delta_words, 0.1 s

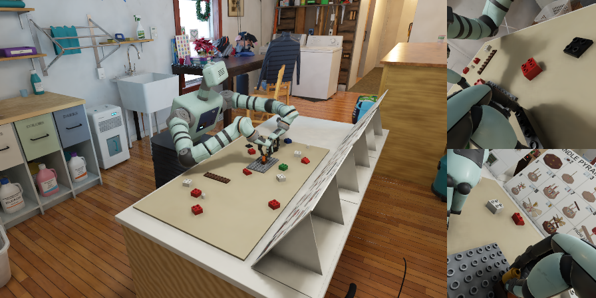R 190 603 1236, 10 99 13, 98 -7 -20, 5, tips 14 30 104, 20 51 106, 5 44 104. L 248 629 1372, 0 100 0, 81 0 58, 39, tips 13 -5 105, 13 -76 107, 5 -38 53. Base. Camera 1459, -1 41 91, 100 2 0

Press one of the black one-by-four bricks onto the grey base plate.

R left 1 down 5 away 1 tipaway 0 close 5t502518493i497483493m500498499 L right 1 close 15t503484499i501515501m500500500 B500500500
